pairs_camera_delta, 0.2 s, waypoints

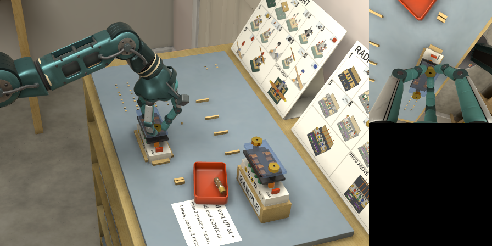R -66 5 1305, -3 80 60, -98 11 -19, 20, tips 0 -18 154, 16 9 153, -16 9 153. Base. Camera 1737, 2 -80 -61

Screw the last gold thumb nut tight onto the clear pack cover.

position x=-1 y=+1 z=+0 rotation rx=-0.2 ry=+9.9 rz=+7.6 grip=-15 thumb thumb_x=+0 thumb_y=+5 thumb_z=-3 index index_x=-5 index_y=-3 index_z=-3 middle middle_x=+6 middle_y=-4 middle_z=-3 | base forward=+0 left=+0 turn_left=+0.0
